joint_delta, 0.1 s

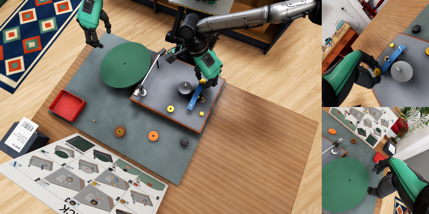R joints 103 75 -76 133 -108 86 -119, 441 -228 1050, -1 0 -100, 100 -8 -1, 48, tips 15 15 125, 24 79 126, 7 79 125, -10 40 66, -21 39 59. L joints 127 32 -120 121 -93 98 -30, 421 151 942, -1 -1 -100, -37 -93 1, 17, tips 13 -29 124, 24 -62 126, 7 -61 126, -10 -43 56, -22 -42 51. Torso joints 231. Base. Camera 745 163 1588, -25 -18 -95, -40 92 -6

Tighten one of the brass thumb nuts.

R500503500500500498498501t500500500i500500500m500501500r500500499l500500500 L531577478603354404295485t501491498i498510497m499509497r500500500l501501500 B500500500
